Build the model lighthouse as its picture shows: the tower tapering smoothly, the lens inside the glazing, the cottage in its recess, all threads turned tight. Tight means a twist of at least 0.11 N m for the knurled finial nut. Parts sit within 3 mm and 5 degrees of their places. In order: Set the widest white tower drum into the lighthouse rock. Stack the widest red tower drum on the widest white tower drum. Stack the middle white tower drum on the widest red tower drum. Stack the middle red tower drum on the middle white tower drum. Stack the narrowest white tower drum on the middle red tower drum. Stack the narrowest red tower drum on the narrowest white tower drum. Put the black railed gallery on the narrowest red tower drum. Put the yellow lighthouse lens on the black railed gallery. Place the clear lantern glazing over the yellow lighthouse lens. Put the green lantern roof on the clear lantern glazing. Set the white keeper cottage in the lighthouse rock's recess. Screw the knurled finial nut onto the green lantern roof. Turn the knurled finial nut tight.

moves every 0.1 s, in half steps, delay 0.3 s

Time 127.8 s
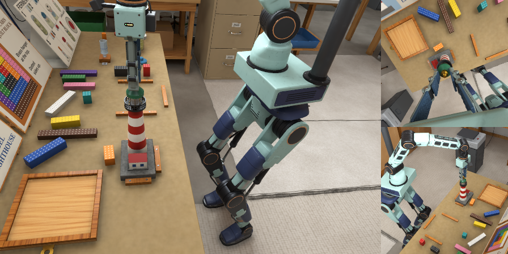C540 R474592404500600500487500599031e528499470

R500502500500484500500
R501500499500540500500
R500500500499586499500
R500500500499604499500
R500500500500608500500
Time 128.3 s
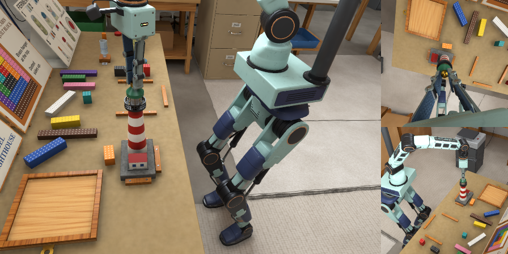C540 R474592404500600500439500579019e524501473

R500500500500610500500
R500500500500608500500
R500500500500608500500
R500500500500608500500
R500500500499608499500
